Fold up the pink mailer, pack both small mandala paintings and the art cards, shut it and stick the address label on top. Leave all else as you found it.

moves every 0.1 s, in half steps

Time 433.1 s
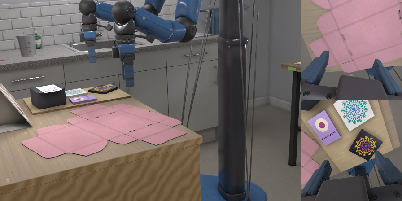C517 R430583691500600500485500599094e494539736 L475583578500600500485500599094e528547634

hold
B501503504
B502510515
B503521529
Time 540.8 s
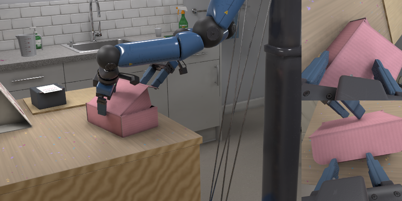C517 R490594604439564453439500579060e577555692 L455601584485577562529444578094e541542563

R469528474500500500500
R469516477505502491500
R469510477507502493500
R471510479
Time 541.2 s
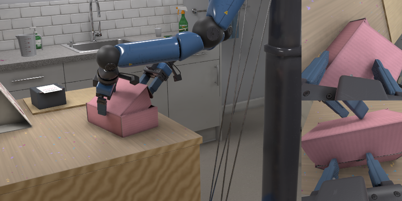C517 R484600599441567455439500579060e571556685 L455601584485577562529443577094e541542563

R478506485
hold
hold
hold
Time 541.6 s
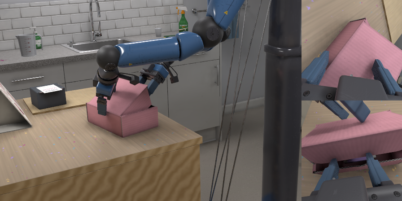C517 R482601597441567455439500579060e569556683 L455601584486577562529443577094e541542563

R499504499 L499514501
R499512499 L493524499
R497512500 L494526497
R499508501 L499526499
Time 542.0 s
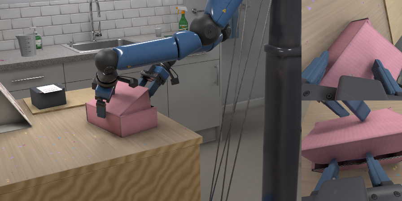C517 R482602598441567455439500579060e570556683 L454603584486577563529443577094e538540563

R503506503 L501528501
R507502507 L503528500
R515492525 L504526501
R521484549501500499500 L503524503
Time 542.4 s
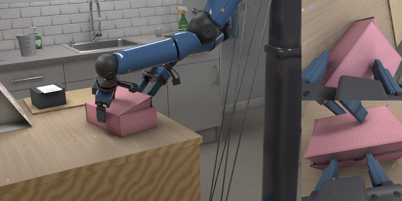C517 R484603600441567455439500580060e572556686 L454607583486577563528443577094e537540562

R515478573503500494500 L503522503
R504476588504500493500 L503522503
R487476591507500493500 L501522501
R475478583507500493500 L501522501
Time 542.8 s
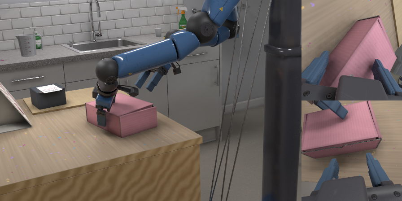C517 R485597618444571458439500579060e582554691 L454611583486577563528443577094e535538562

R480488549504500496500
R491496516
L503506500
hold
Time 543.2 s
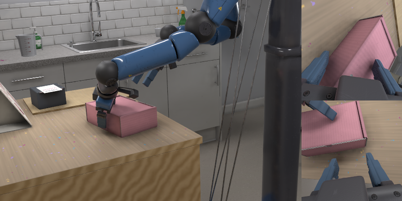C517 R483596625446573459439500579060e584554689 L454612583486577563528442577094e535538562

hold
R487502547518514495470 L501464493
R474502596536528493500 L498424487497500500460
R472500613542532492500 L497414494495510506460
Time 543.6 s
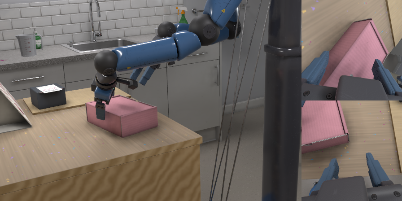C517 R479596638445581479449488585060e583555688 L454602582486577562529444577094e538540562

R475500616542534490500 L502424510492520512460
R474498617545534490500 L506450532489532517500
R475496616545534490500 L506476549485542522460
R477496614543534491500 L507490558484546523460
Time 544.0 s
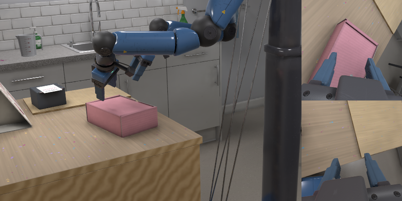C517 R474596663451585519469463587046e577556683 L455592590491582557556457571055e539542566

R477496614543534491500 L508494556486546525460
R478494616545534490500 L509494555486546525460
R481492613545534490500 L511494556484544523460
R481490610543532491500 L508494556484544523470
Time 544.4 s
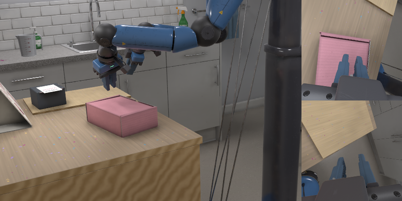C517 R469595688466576556486437576030e566557679 L457591602494587550584477550008e540542572

R479488611543532491500 L508494556486546525500
R481488610545534490500 L507494555486546525500
R482488608545534490500 L507496555484544523500
R481488607545532492500 L505494556483544525500
